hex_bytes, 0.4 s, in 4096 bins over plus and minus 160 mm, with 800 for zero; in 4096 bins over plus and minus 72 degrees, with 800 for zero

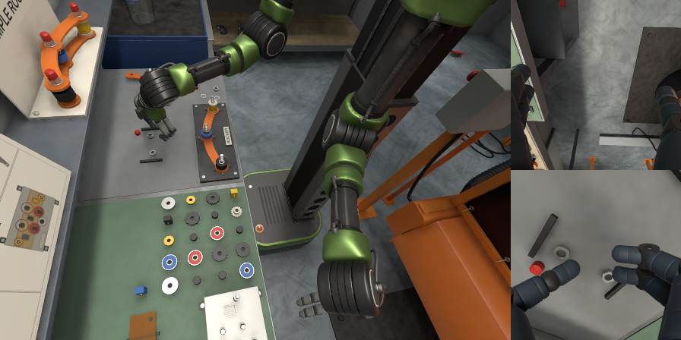R -243 650 529, 1 100 0, 81 -1 -58, 30, tips 0 -24 130, 12 23 131, -12 23 131. L 255 606 30, -1 100 -9, 99 2 13, 126, tips 0 75 145, 12 -74 147, -12 -74 147. Base. Camera 702, 10 84 53, 99 -12 0

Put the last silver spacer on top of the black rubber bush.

7E36AC83A7FC7FD4CCC3C800800800800800800800800800800800800800800800000800800800800800800800800800800800800
